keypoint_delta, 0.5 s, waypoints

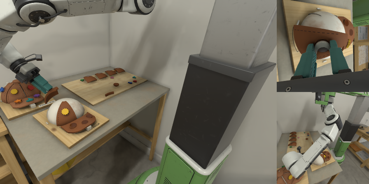R -402 324 573, 70 71 -5, 65 -66 -36, 28. Base. Camera 1304, 4 47 88, 100 -8 0

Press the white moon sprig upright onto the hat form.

R499509471528473485493507518 B500500500
